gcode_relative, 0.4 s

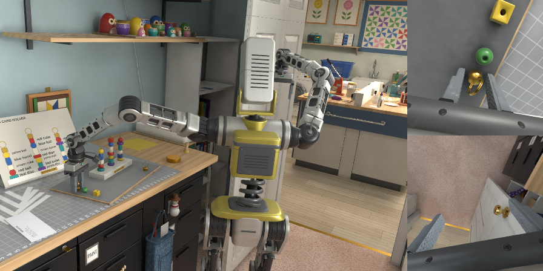R 471 -172 394, 0 0 -100, 0 100 0, 110. L 7 717 26, 0 0 -100, -97 23 0, 35. Base. Camera -1425 215 719, 96 -1 -29, 1 -100 7

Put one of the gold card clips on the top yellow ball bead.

T2 G91 G1 X1.2 Y-0.6 Z8.5 A0.0 B0.0 C2.0 S0.0
